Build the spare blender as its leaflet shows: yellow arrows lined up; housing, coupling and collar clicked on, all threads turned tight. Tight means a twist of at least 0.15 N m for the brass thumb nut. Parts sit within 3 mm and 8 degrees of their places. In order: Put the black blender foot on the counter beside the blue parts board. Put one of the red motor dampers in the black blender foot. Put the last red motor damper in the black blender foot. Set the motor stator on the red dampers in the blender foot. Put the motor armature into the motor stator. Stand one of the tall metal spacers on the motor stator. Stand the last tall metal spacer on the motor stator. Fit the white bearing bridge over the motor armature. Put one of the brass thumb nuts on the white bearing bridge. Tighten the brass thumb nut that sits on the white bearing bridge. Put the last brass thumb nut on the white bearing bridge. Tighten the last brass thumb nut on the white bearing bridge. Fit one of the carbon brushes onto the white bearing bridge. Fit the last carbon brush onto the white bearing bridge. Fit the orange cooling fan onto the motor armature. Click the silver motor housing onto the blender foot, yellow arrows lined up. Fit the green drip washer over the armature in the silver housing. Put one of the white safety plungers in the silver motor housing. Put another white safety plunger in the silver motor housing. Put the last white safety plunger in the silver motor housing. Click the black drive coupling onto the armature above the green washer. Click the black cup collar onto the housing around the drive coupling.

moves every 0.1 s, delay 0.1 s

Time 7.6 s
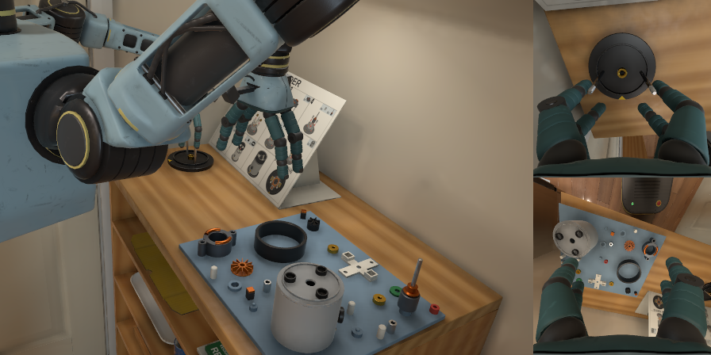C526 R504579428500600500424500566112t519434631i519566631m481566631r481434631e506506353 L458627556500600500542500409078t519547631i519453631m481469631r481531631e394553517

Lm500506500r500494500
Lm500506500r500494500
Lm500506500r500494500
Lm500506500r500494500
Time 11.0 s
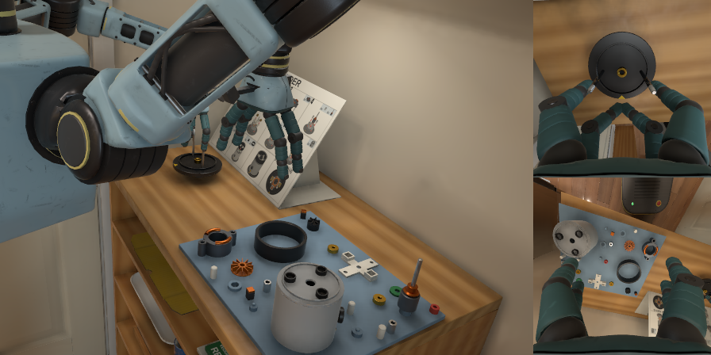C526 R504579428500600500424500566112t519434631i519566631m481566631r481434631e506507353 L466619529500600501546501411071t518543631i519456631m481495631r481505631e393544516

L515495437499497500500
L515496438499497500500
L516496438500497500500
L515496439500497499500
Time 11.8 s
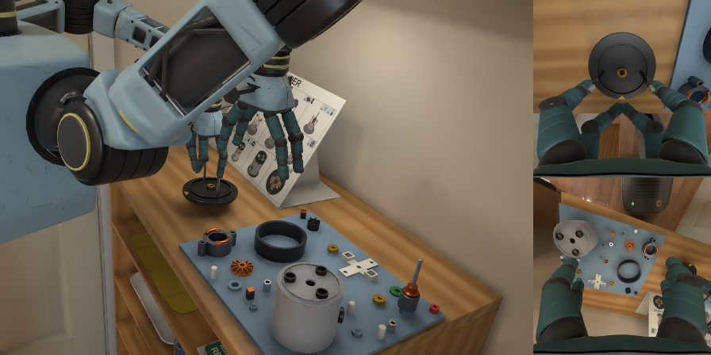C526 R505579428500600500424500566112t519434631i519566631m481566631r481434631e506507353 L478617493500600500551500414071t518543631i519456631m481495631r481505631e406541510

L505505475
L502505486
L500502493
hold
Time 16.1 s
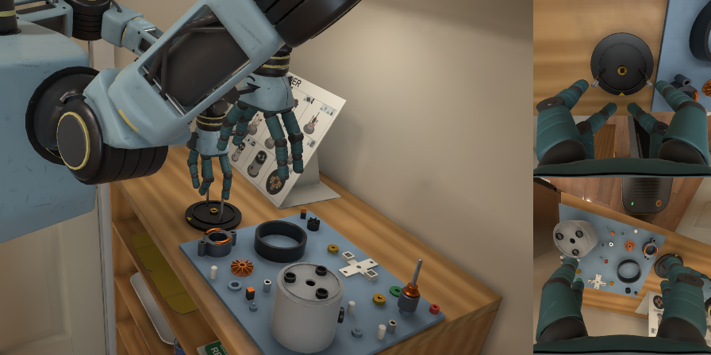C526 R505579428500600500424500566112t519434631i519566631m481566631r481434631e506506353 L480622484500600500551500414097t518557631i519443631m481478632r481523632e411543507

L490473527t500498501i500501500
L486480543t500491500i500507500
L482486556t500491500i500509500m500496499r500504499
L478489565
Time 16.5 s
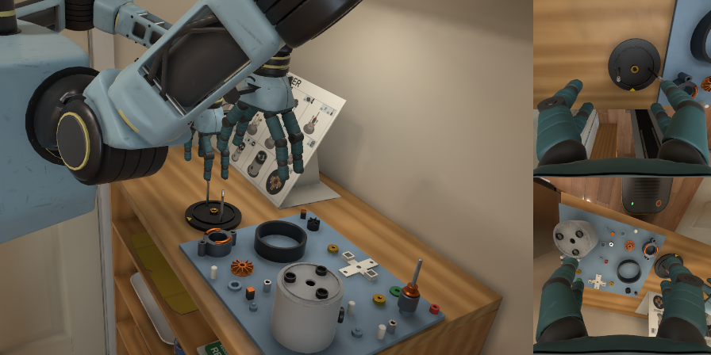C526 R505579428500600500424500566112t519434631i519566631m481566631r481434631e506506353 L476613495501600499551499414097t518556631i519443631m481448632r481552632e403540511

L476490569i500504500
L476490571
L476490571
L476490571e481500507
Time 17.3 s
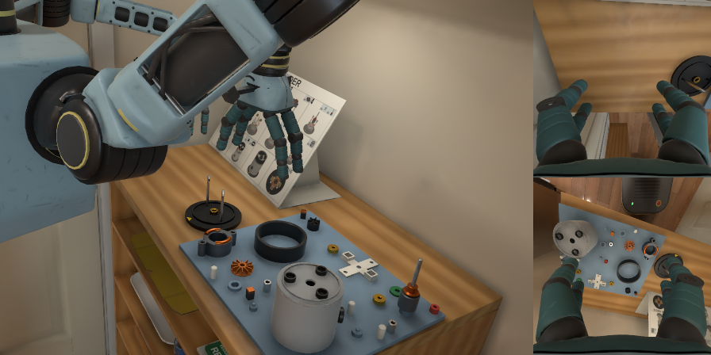C526 R504579428500600500425500566112t519434631i519566631m481566631r481434631e506506353 L461607537500600499551499414091t518553631i519446631m481447631r481553631e388541517

L488495533
L493497519
hold
hold
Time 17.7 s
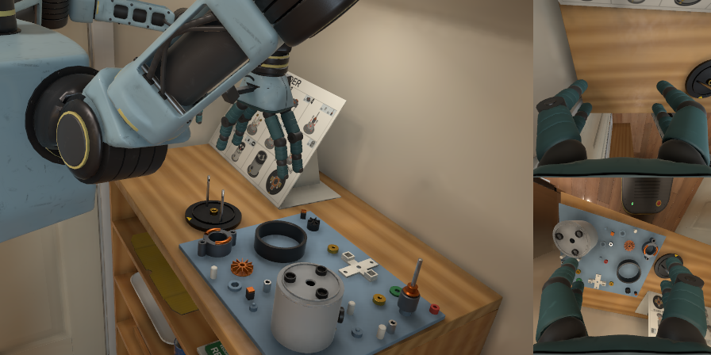C526 R504579428500600500424500566112t519434631i519566631m481566631r481434631e506506353 L457606548500600499551499414091t518553631i519446631m481447631r481553631e387542517

hold
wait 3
L500499498
hold
hold
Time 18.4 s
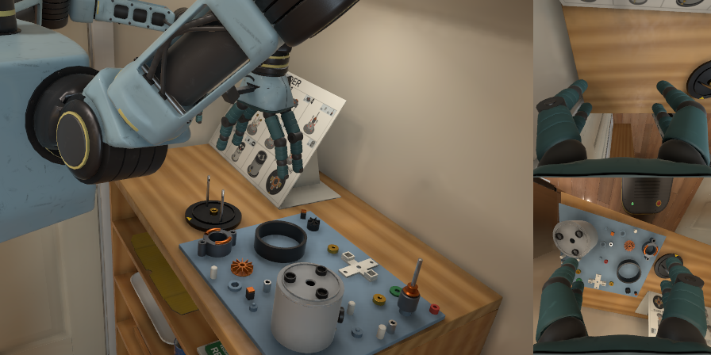C526 R504579428500600500424500566112t519434631i519566631m481566631r481434631e506506353 L458606548500600500552500414091t518553631i519446631m481447631r481553631e388542517

hold
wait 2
R503498498501500500500
R511495494502501499500
R522492489504503499500
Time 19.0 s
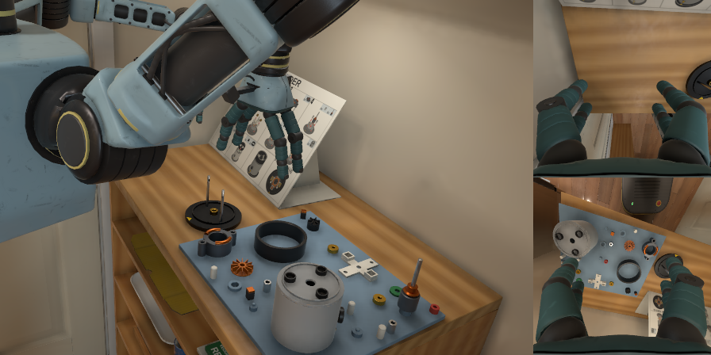C526 R505579428500600501424500566112t519434631i519566631m481566631r481434631e506507353 L458606548500600500552499414091t518553631i519446631m481447631r481553631e388542517

R533489482506504498500e499516471
R542489475508504498500e498523464
R548492469510503499500e499532458
R549498465511501500500e502544457
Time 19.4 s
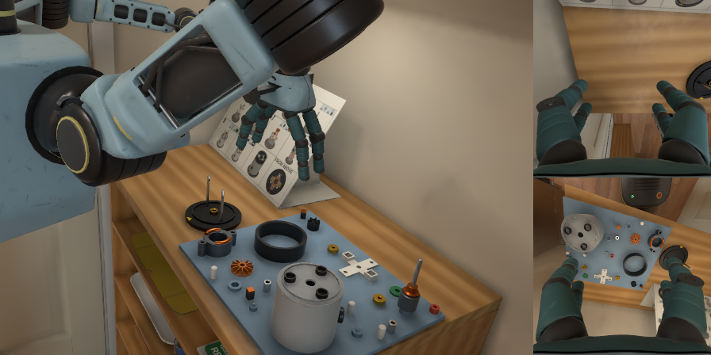C526 R514576424501600507427496568112t519434631i519566631m481566631r481434631e506512344 L458606548500600499551499414091t518553631i519446631m481447631r481553631e388542517

R546508465511498502500e506554461 L499500499
R540519470510493503500e511562471
R531529481508488504500e516567482
R521538495506482504500e523568498
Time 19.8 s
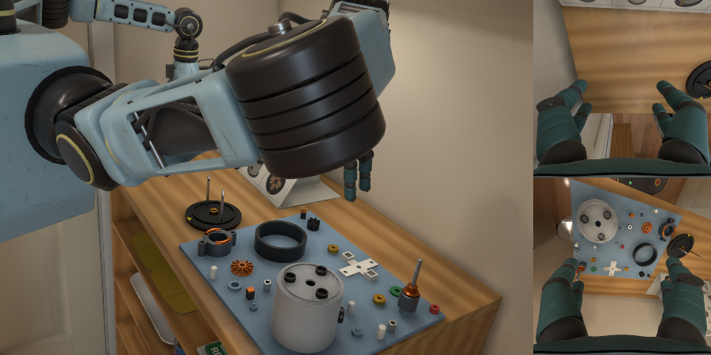C526 R530577414498598520426485566112t519434631i519566631m481566631r481434631e508528330 L458606548500600500551499414091t518553631i519446631m481447631r481553631e388542517

R512542511504475503500e530567513
R503542526501469501500e534564527
R495539537499465498500e536559542
R491532543496463495500e534544550
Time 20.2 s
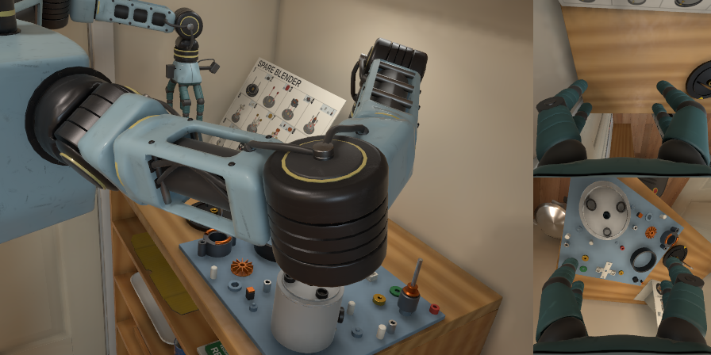C526 R536589416487596524414477545112t519434631i519566631m481566631r481434631e516549332 L458606548500600500552500414091t518553631i519446631m481447631r481553631e388542517

R489524545493463491500e531524555
R489516543492464488500e527507556
R490509538491467487500e522497553
R493504531491472487500e517493547
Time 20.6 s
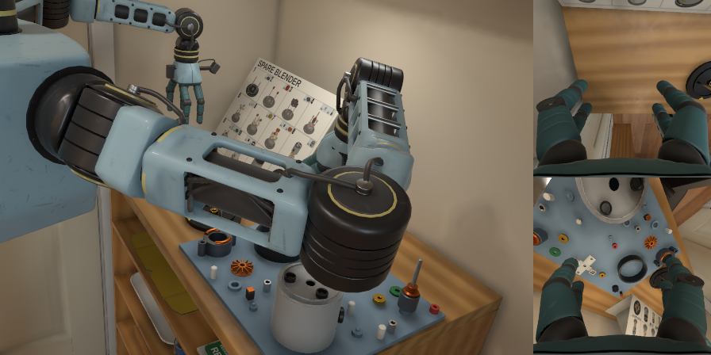C526 R533599429486598513402485508112t519434631i519566631m481566631r481434631e525560348 L458606548500600500552500414091t518553631i519446631m481447631r481553631e388542517

R496500523492478488500e512490539
R498499516494485490500e507493526
R499498509496491493500e504495516
Re502497508
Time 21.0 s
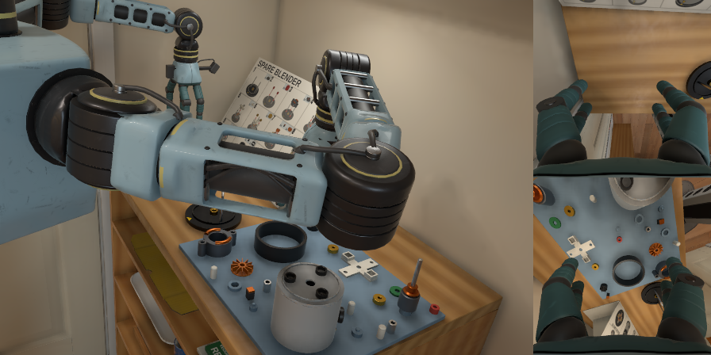C526 R532600438497600502402497481112t519434631i519566631m481566631r481434631e529558361 L458606548500600500552500414091t518553631i519446631m481447631r481553631e387542517

R499499501
hold
hold
hold
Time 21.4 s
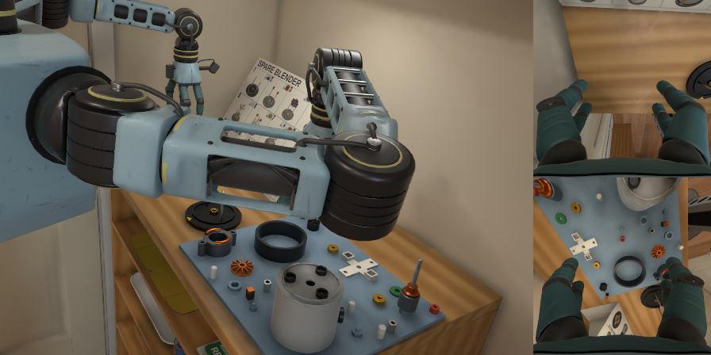C526 R532600439500600500402500478112t519434631i519566631m481566631r481434631e530557363 L458606548500600500552500414091t518553631i519446631m481447631r481553631e387542517

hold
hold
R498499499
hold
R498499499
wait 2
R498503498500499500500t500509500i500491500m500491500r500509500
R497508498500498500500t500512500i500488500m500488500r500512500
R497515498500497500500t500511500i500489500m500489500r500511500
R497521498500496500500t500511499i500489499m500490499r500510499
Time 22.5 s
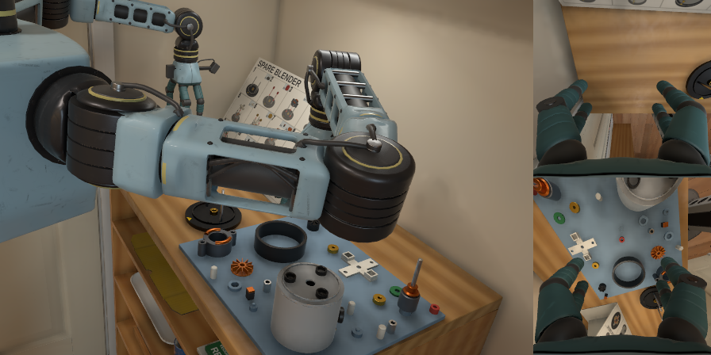C526 R531602438500600500403500476094t519445631i519556632m481556632r481444632e529558362 L458606548500600500552500414091t518553631i519446631m481447631r481553631e387542517

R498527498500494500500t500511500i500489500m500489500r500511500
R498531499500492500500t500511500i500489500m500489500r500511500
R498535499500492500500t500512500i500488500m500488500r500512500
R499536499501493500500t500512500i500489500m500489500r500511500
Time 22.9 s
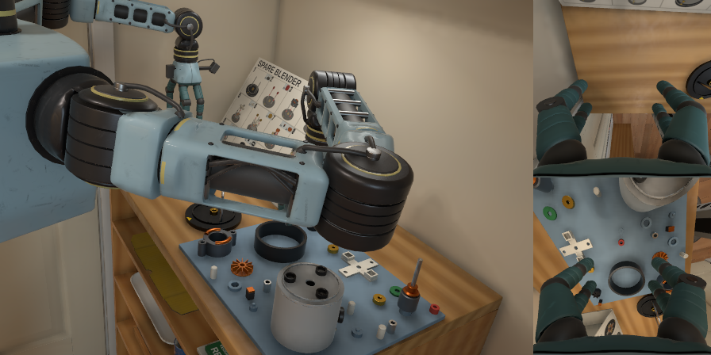C526 R531612438500600499405500469069t519458631i519543631m481544631r481456631e529560362 L458606548500600500552500414091t518553631i519446631m481447631r481553631e387542517

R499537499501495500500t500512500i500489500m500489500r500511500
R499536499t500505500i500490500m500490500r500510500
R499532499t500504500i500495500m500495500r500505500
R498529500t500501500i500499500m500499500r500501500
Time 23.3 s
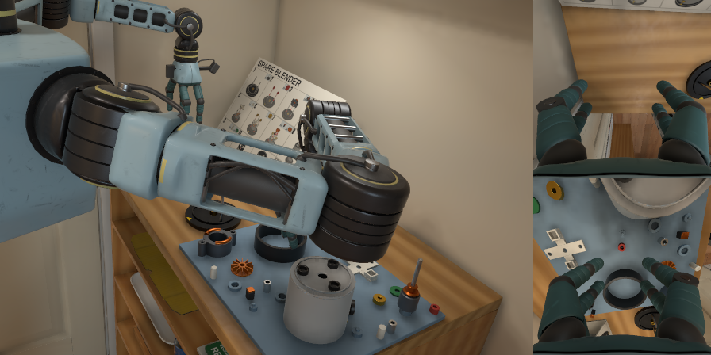C526 R531622438500600500406500465048t519468631i519533631m481533631r481467631e529563361 L458606548500600500552500414091t518553631i519446631m481447631r481553631e387542517

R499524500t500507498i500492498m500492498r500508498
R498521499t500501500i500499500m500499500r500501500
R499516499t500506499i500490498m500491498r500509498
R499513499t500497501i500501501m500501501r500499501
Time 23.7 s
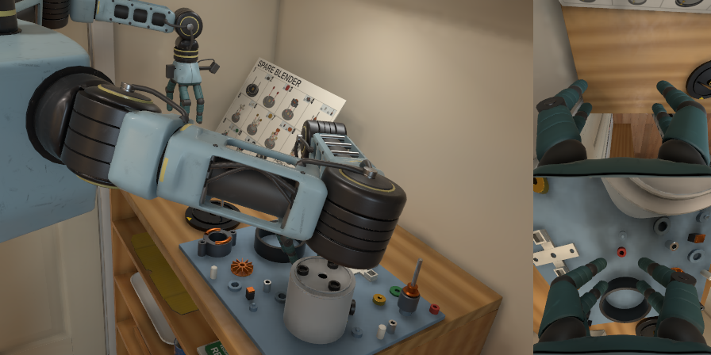C526 R531630438500600500407500465041t519472631i519529631m481529631r481471631e529566362 L458606548500600500552500414091t518553631i519446631m481447631r481553631e387542517

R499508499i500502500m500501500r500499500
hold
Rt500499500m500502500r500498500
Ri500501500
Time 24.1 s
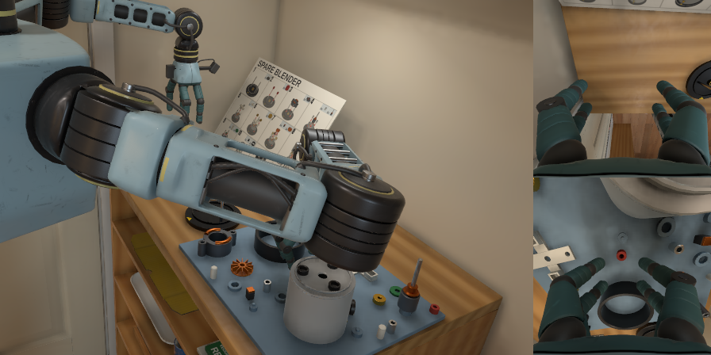C526 R531633438500600500406500465044t519470631i519530631m481529631r481470631e528567362 L458606548500600500552500414091t518553631i519446631m481447631r481553631e387542517

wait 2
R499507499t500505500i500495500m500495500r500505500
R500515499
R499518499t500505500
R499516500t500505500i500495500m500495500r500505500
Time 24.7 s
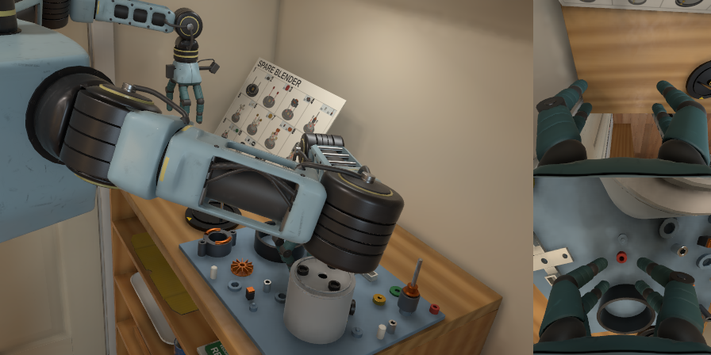C526 R531636438500600500406500465036t519474631i519527631m481526631r481474631e528567362 L458606548500600500552500414091t518553631i519446631m481447631r481553631e387542517

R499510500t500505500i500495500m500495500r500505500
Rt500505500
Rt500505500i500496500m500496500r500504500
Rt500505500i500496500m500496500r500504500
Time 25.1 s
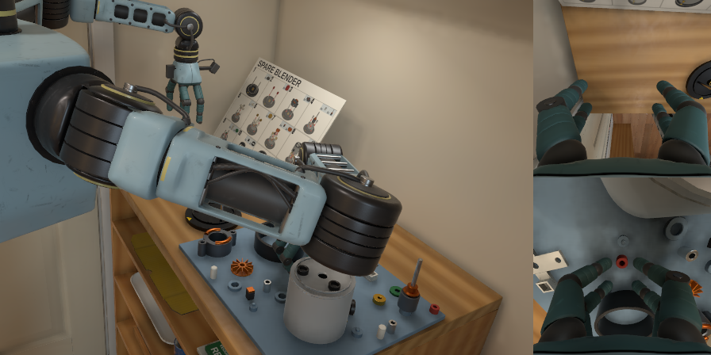C526 R531640438500600500406500465024t519481631i519521631m481521631r481479631e528569363 L458606548500600500552500414091t518553631i519446631m481447631r481553631e387542517

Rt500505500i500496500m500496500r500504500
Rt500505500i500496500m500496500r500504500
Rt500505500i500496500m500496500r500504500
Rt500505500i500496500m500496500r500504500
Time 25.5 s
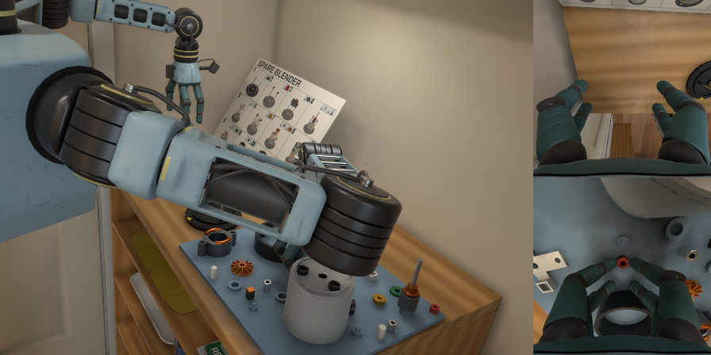C526 R531640438500600500406500465014t519487631i519517631m481516631r481484631e528569363 L458606548500600500552500414091t518553631i519446631m481447631r481553631e387542517

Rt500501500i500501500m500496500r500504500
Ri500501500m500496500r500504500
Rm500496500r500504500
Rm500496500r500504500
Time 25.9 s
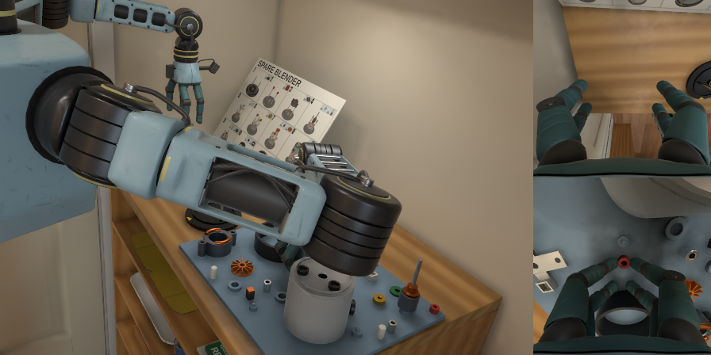C526 R531640438500600500406500465014t519487631i519518631m481513631r481487631e528569363 L458606548500600500552500414091t518553631i519446631m481447631r481553631e387542517

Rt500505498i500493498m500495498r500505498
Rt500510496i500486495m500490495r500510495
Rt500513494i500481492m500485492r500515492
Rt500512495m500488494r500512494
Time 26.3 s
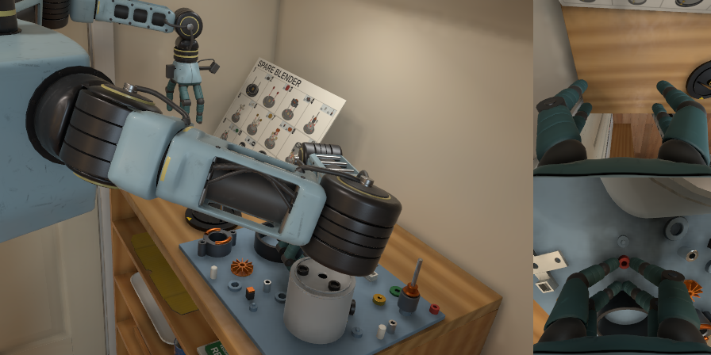C526 R531640438500600500406500465010t519490630i519516631m481506628r481494628e528569363 L458606548500600500552500414091t518553631i519446631m481447631r481553631e387542517

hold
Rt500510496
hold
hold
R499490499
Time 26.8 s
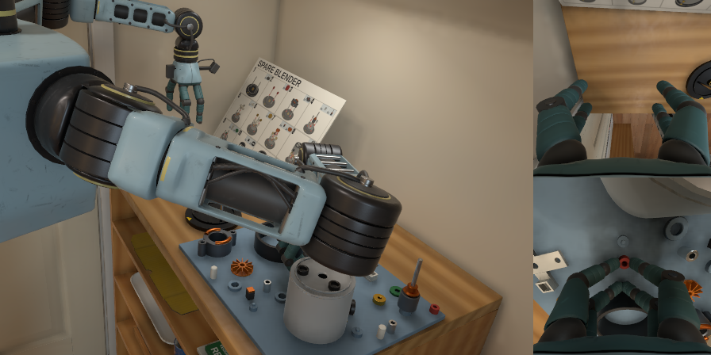C526 R531640438500600500406500465010t519490630i519516631m481506628r481494628e528569363 L458606548500600500552500414091t518553631i519446631m481447631r481553631e387542517

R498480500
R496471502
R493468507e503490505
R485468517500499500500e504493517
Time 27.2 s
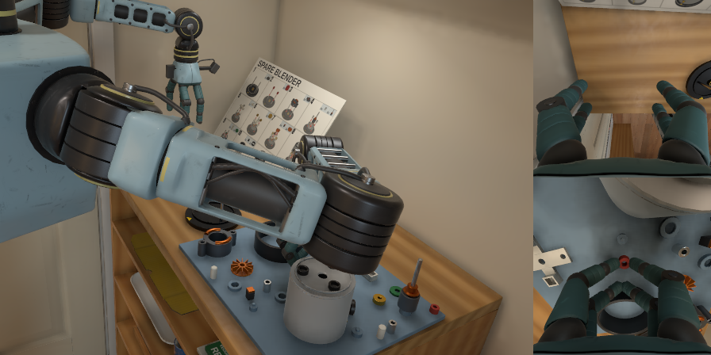C526 R530635438500600500406500465010t519490630i519516631m481506628r481494628e528567362 L458606548500600500552500414091t518553631i519446631m481447631r481553631e387542517

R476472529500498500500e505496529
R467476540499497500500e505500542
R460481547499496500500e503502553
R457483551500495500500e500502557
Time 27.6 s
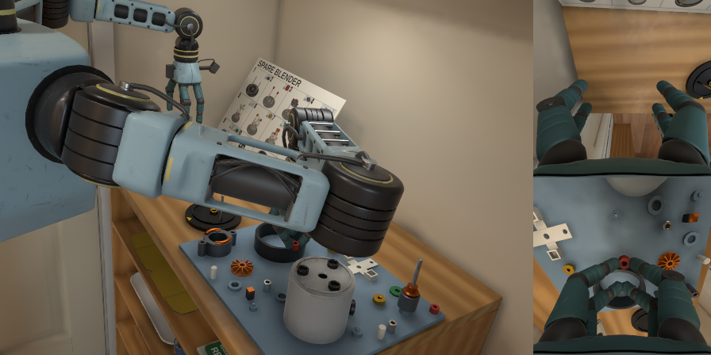C526 R522625448500600500407500463010t519490630i519516631m481506628r481494628e530566374 L458606548500600500552500414091t518553631i519446631m481447631r481553631e388542517

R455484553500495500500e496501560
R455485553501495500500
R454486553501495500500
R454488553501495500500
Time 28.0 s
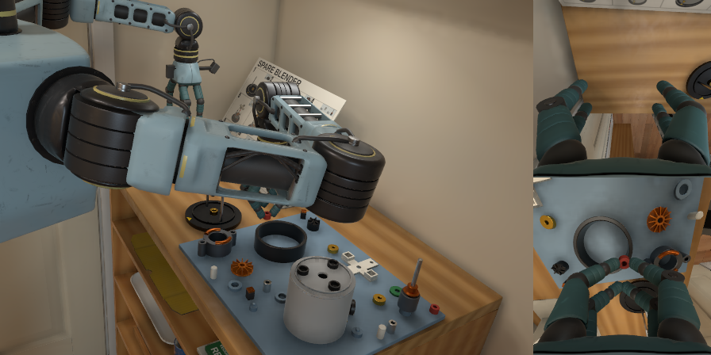C526 R508620464500600500409500458010t519490630i519516631m481506628r481494628e527566393 L458606548500600500552500414091t518553631i519446631m481447631r481553631e387542517

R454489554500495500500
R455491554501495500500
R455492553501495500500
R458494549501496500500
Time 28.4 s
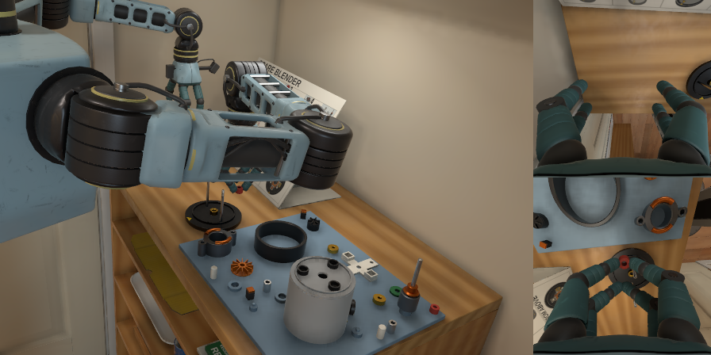C526 R492617482500600499412499453010t519490630i519516631m481506628r481494628e518565413 L458606548500600500552500414091t518553631i519446631m481447631r481553631e387542517

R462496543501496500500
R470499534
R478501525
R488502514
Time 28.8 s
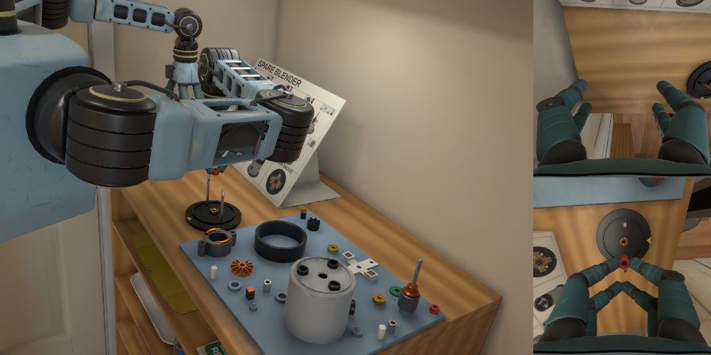C526 R480616495500600499414499449010t519490630i519516631m481506628r481494628e507564425 L457606548500600499552499414091t518553631i519446631m481447631r481553631e387542517

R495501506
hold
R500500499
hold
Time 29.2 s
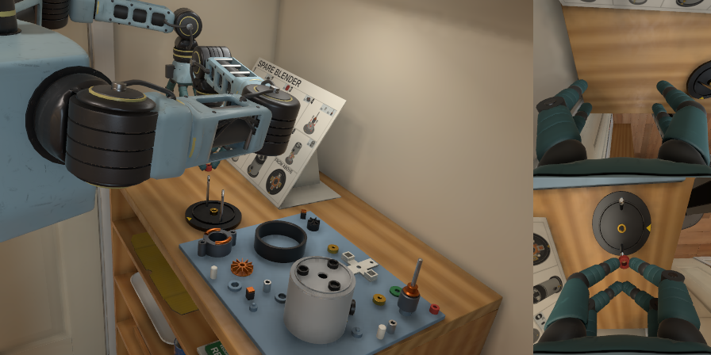C526 R478616498500600499414500449010t519490630i519516631m481506628r481494628e505564426 L458606548500600499552499414091t518553631i519446631m481447631r481553631e387542517

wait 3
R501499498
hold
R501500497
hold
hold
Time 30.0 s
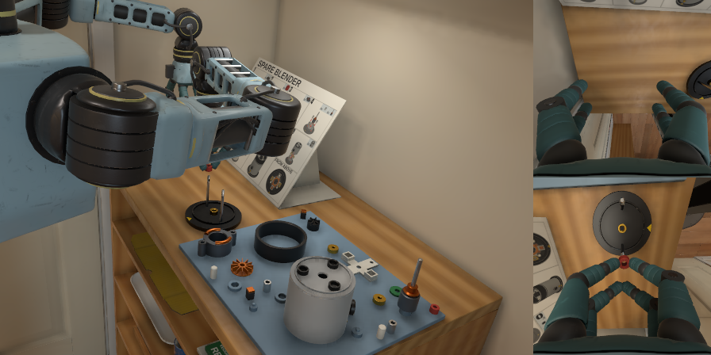C526 R478616498500600500414500449010t519490630i519516631m481506628r481494628e505564426 L457606548500600499552499414091t518553631i519446631m481447631r481553631e387542517

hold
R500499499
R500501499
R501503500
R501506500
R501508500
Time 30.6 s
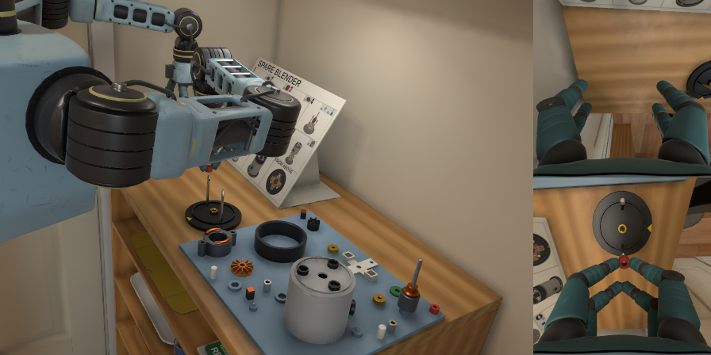C526 R478617498500600500414500449010t519490630i519516631m481506628r481494628e505564426 L457606548500600499552499414091t518553631i519446631m481447631r481553631e387542517

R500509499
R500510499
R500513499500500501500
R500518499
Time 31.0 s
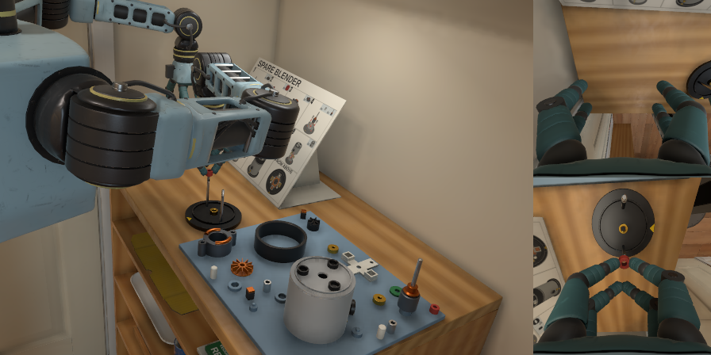C526 R478620498500600499414500449010t519490630i519516631m481506628r481494628e505566426 L457606548500600499552499414091t518553631i519446631m481447631r481553631e387542517

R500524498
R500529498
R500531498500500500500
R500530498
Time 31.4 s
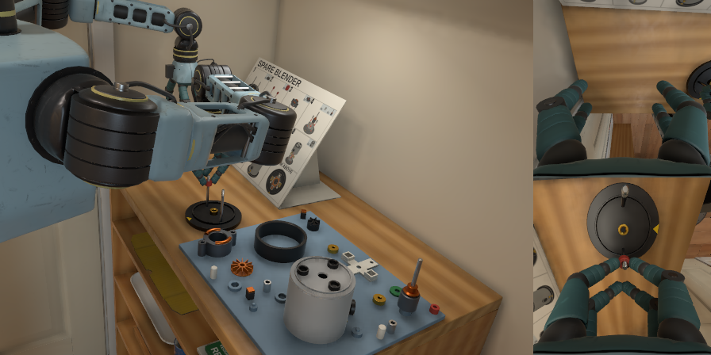C526 R478628498499600499414499449010t519490630i519516631m481506628r481494628e504570426 L457606548500600499552499414091t518553631i519446631m481447631r481553631e387542517

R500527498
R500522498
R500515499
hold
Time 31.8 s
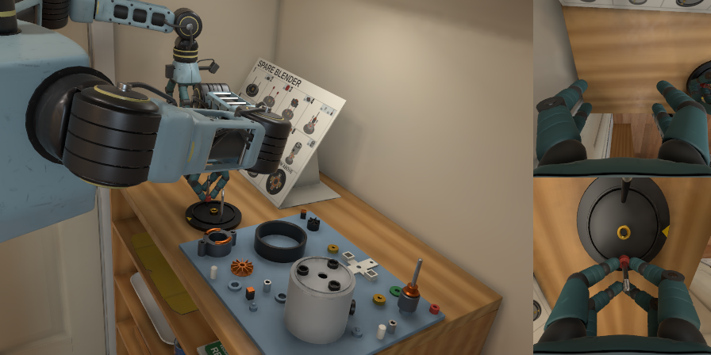C526 R478636498499600499414498449010t519490630i519516631m481506628r481494628e502573426 L457606548500600499552499414091t518553631i519446631m481447631r481553631e387542517

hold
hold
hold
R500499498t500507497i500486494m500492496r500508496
